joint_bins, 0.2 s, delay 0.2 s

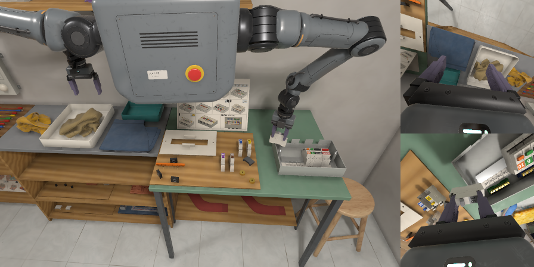R joints 57 84 -114 112 -36 -21 -42, 219 -446 152, 0 1 -100, -50 -87 -1, 44. L joints -12 102 -5 128 -69 -1 129, 310 436 378, 0 0 -100, 0 100 0, 94. Torso joints 742. Base. Camera -668 -65 926, 77 0 -64, -2 -100 -3

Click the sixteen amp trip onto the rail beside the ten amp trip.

123 136 130 117 134 141 174 93 128 128 128 128 128 128 128 255 128 128 128 128
